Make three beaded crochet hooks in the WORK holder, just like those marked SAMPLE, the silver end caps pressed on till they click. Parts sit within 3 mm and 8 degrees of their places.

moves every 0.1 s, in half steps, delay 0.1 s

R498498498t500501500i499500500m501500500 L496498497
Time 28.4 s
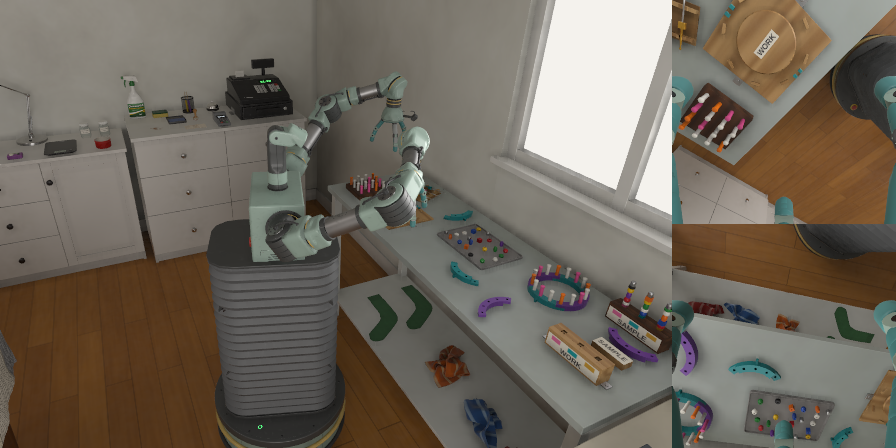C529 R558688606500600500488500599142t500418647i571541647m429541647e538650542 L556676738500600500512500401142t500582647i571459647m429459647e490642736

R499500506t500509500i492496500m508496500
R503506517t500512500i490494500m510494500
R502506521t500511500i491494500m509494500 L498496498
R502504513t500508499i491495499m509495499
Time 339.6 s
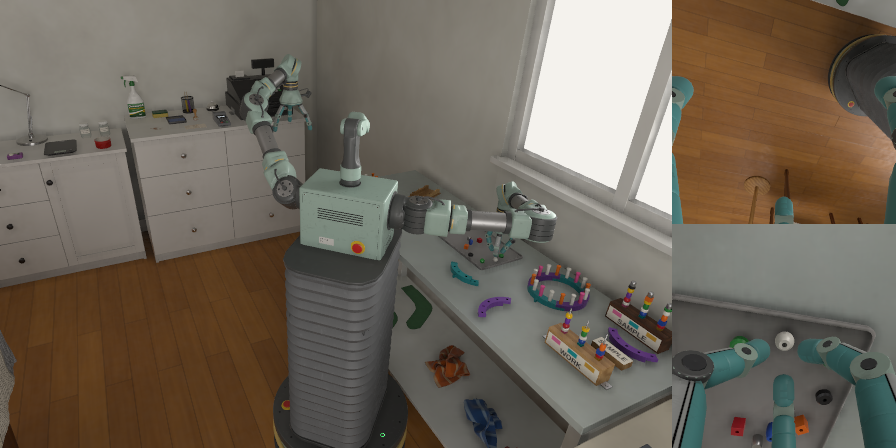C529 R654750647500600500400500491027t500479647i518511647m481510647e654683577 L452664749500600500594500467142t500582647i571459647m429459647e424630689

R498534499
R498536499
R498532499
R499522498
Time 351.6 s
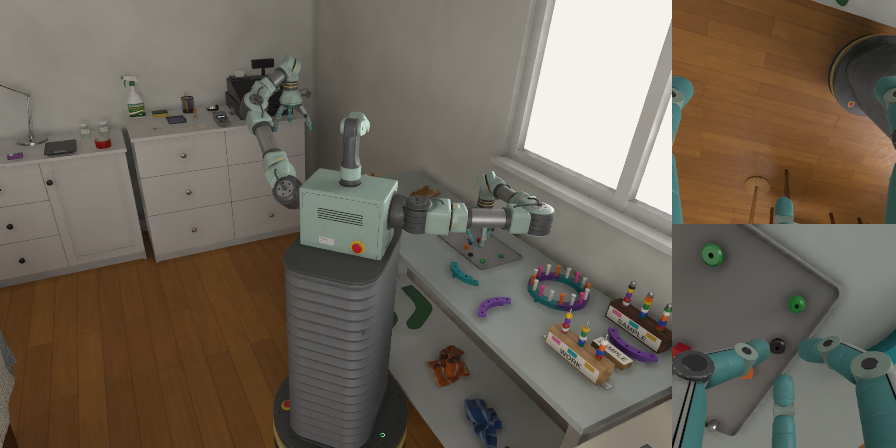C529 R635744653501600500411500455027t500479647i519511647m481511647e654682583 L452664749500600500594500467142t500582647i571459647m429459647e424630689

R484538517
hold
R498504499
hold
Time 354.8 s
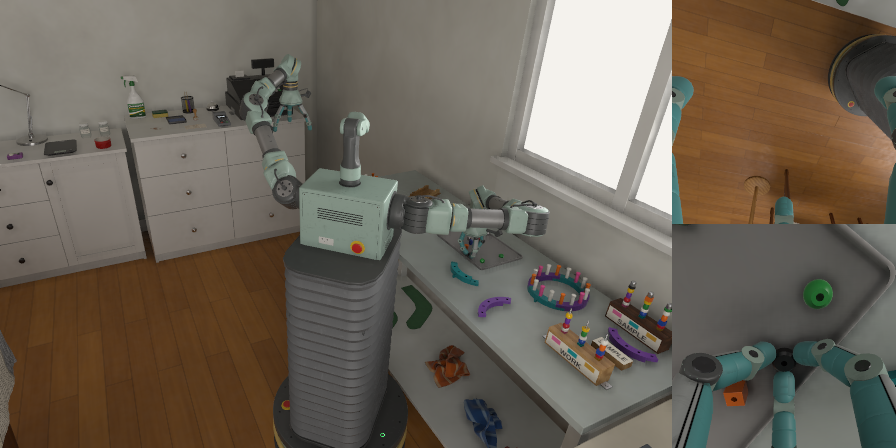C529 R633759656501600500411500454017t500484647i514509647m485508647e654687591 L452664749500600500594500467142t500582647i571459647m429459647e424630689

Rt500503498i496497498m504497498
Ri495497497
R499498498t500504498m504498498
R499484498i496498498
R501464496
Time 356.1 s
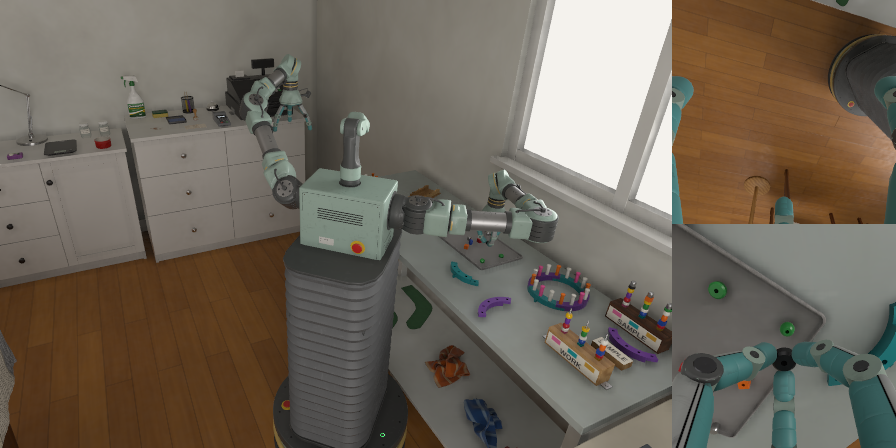C529 R645737642500600500411500454016t500485647i514508647m486508647e653681572 L452664749500600500594500467142t500582647i571459647m429459647e424630689

R580470402
R577472398498502499500e472514427
R569472394e469516430
R561472388e469516430
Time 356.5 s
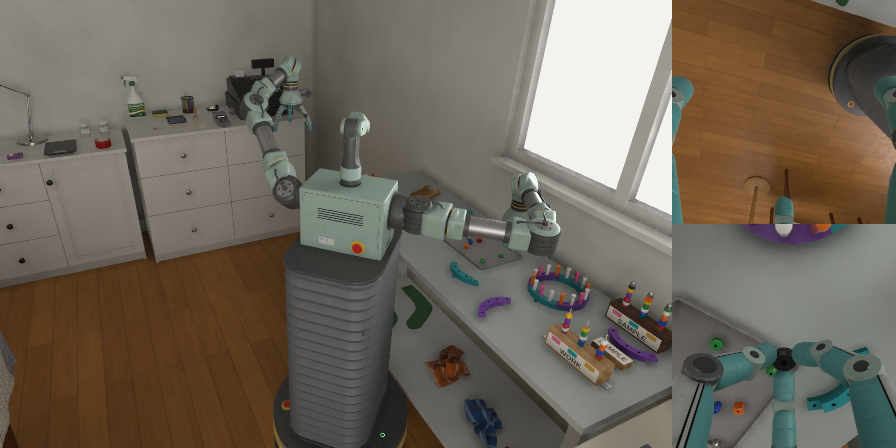C529 R660731625500600500411500455016t500485647i514508647m486508647e649683556 L452664749500600500594500467142t500582647i571459647m429459647e424630689

R554470384
R546472380
R537472377
R528472375500502500500
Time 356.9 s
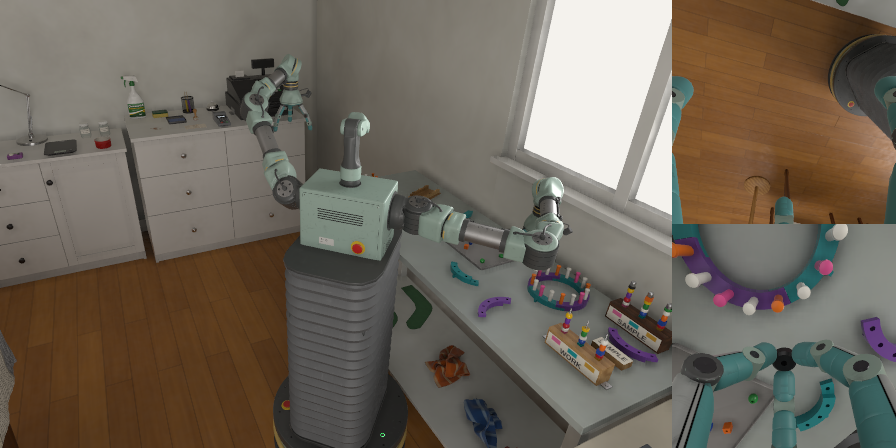C529 R671726602500600500410500456016t500485647i514508647m486508647e640685539 L452664749500600500594500467142t500582647i571459647m429459647e424630689

R517472374
R511472374
R502472372
R496472372
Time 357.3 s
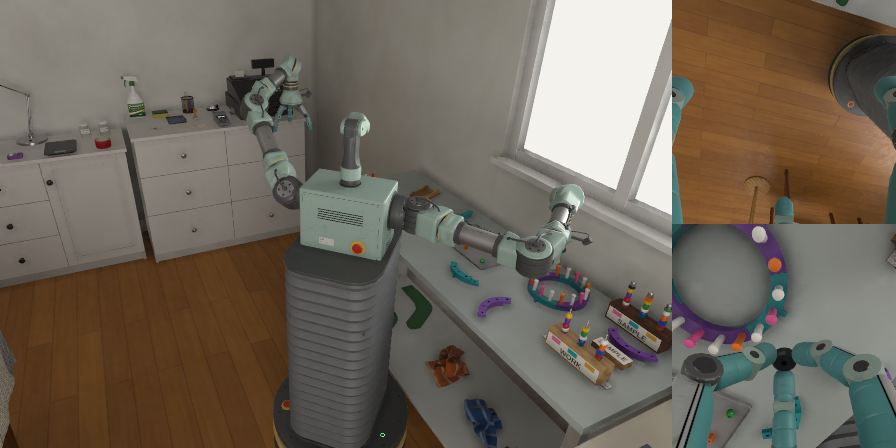C529 R675722580500600500410500457016t500485647i514508647m486508647e630681526 L452664749500600500594500467142t500582647i571459647m429459647e424630689

R492472371
R490474372498502501500
R487478370e433478449
R488480372e437484456
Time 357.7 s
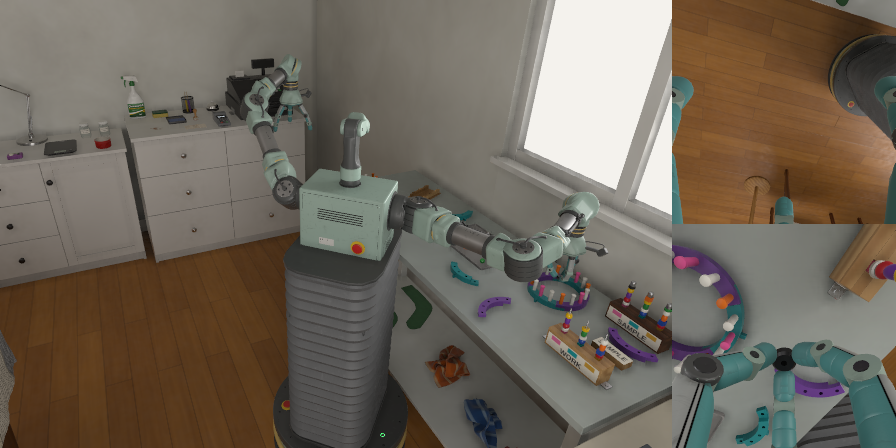C529 R674718560500600500410500457016t500485647i514508647m486508647e621677517 L452664749500600500594500467142t500582647i571459647m429459647e424630689

R487486377
R488494387m503497498
R489504414
R493512442499502498500
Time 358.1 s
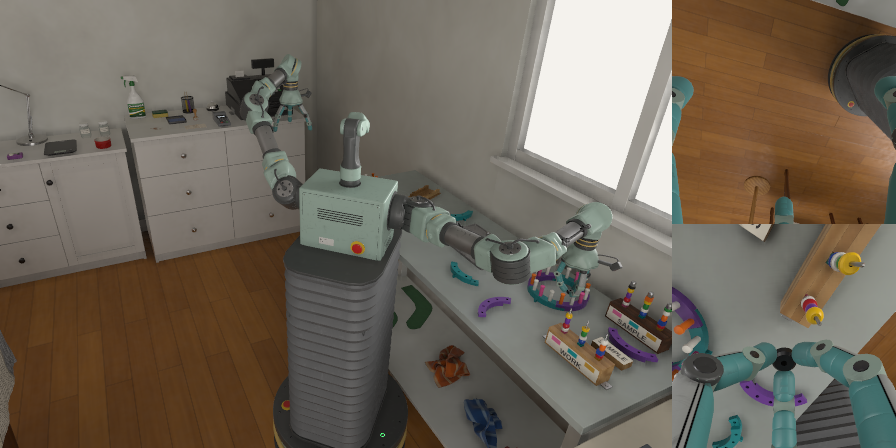C529 R672716538500600500410500457016t500485647i514508647m486508647e610674510 L452664749500600500594500467142t500582647i571459647m429459647e424630689

R496510472
hold
R498500499500500500500
R498498499
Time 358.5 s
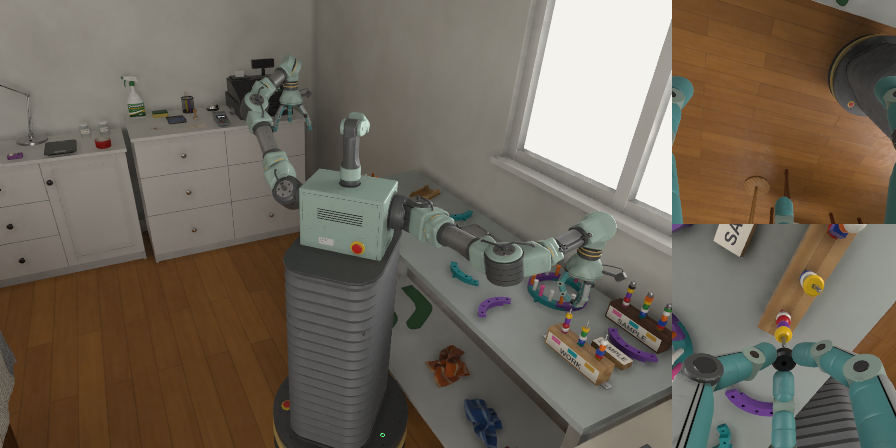C529 R671718531500600500409500458016t500485647i514508647m486508646e606674508 L452664749500600500594500467142t500582647i571459647m429459647e424630690

hold
R498498499
R499508498
R499518498
R500522500
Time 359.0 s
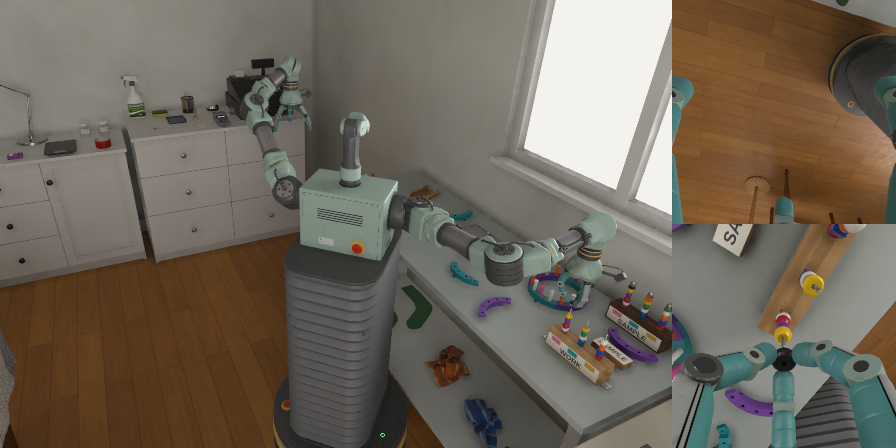C529 R671718531500600500409500458016t500485647i514508647m486508646e606674508 L452664749500600500594500467142t500582647i571459647m429459647e424630689

R496518501
R496516501
R494514500
R496510499
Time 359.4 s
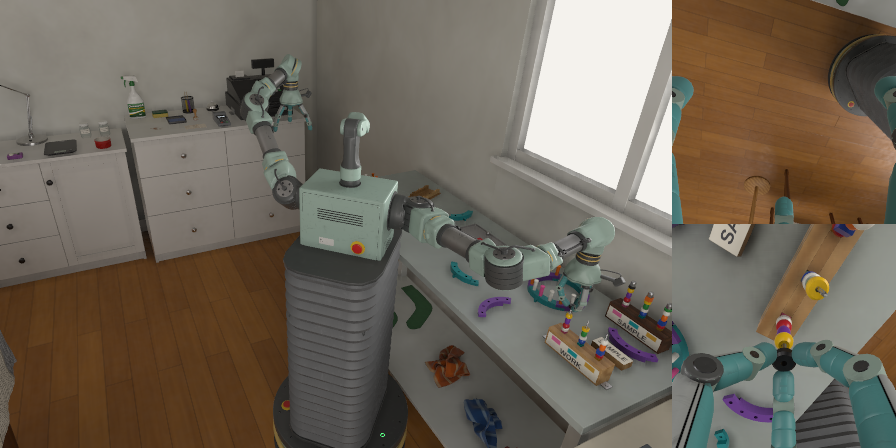C529 R671723531500600500409500458016t500485647i514508647m486508646e606677508 L452664749500600500594500467142t500582647i571459647m429459647e424630689

hold
Ri497497498m504498498
hold
hold
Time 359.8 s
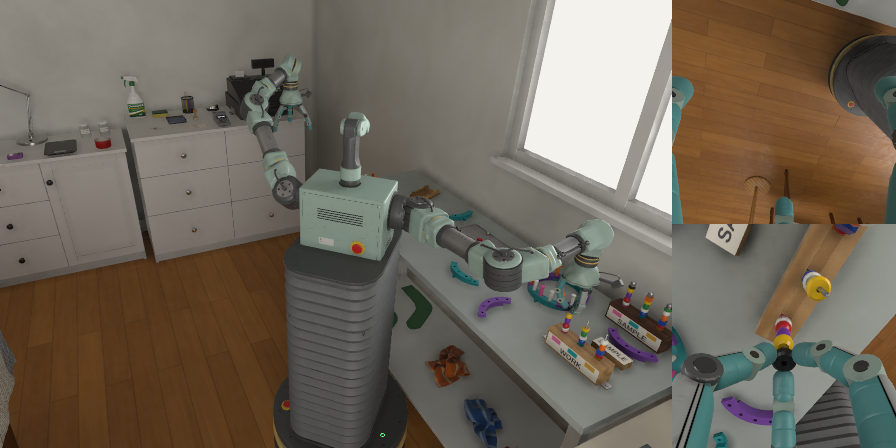C529 R671724531500600500409500458016t500485647i514508646m486508646e606678508 L452664749500600500594500467142t500582647i571459647m429459647e424630689

hold
hold
R496496499
hold
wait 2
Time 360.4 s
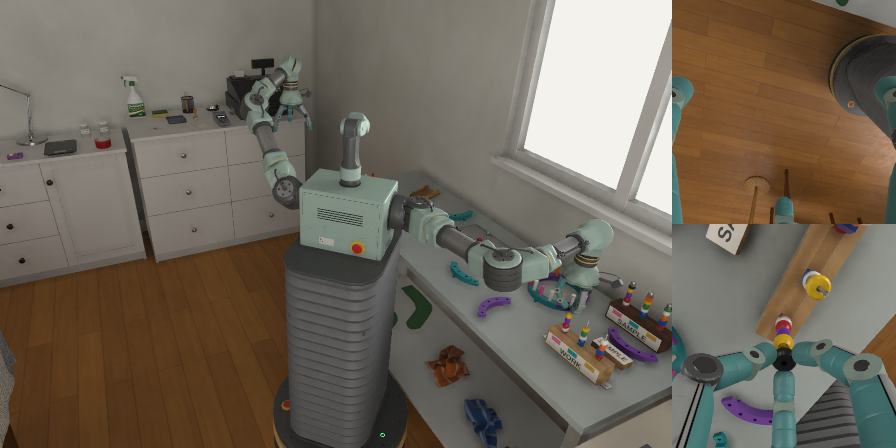C529 R671724531500600500409500458016t500485647i514508646m486508646e606678508 L452664749500600500594500467142t500582647i571459647m429459647e424630689

R498506499
R498514499
R499518498e504522501
R499514498e500518500
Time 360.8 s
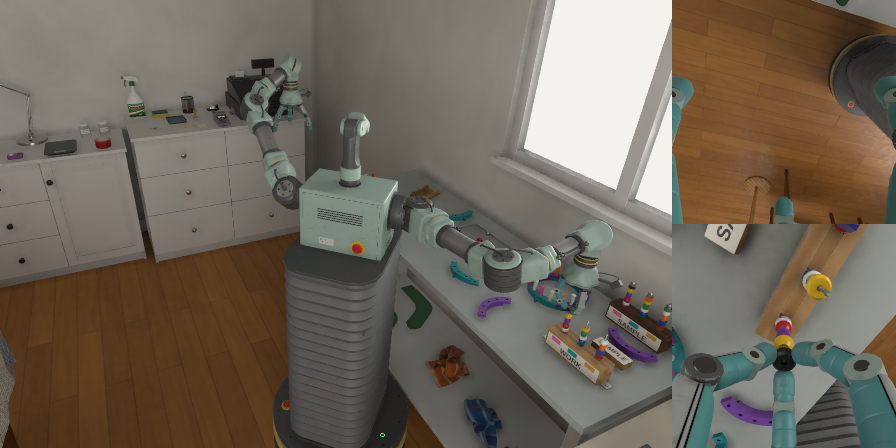C529 R671725531500600500409500458016t500485647i514508646m486508646e606679507 L452664749500600500594500467142t500582647i571459647m429459647e424630689

R499508498
hold
hold
hold
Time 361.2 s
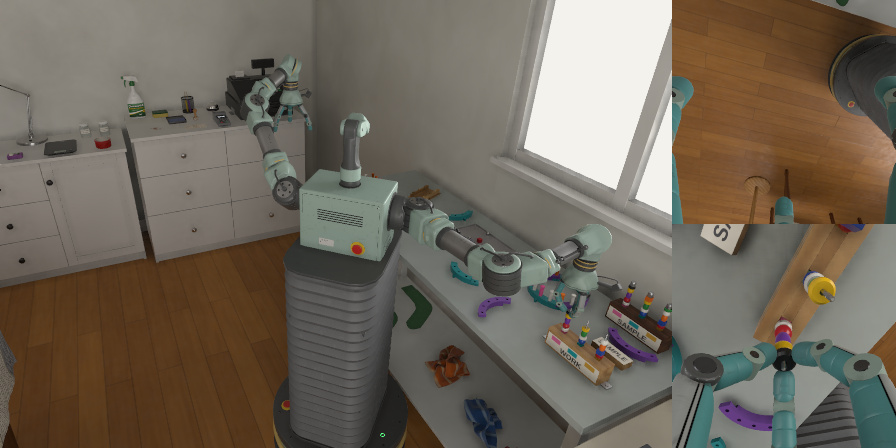C529 R671727531500600500409500458016t500485647i514508646m486508646e606681507 L452664749500600500594500467142t500582647i571459647m429459647e425630689

Rt500503499i497498499m502498499
Rt500501500i499499500m501499500
Rt500499500i501500500m499500500
Rt500498500i502501500m498501500
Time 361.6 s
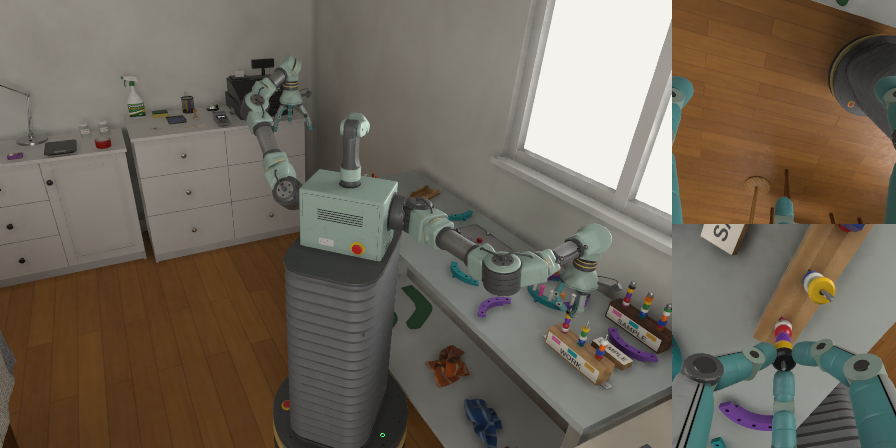C529 R671727531500600500409500458016t500484647i514508647m486508647e606681507 L452664749500600500594500467142t500582647i571459647m429459647e425630689

Rt500497500i503502500m497502500
Rt500496500i504502500m496502500
Rt500496500i502502500m497502500
Ri501501500
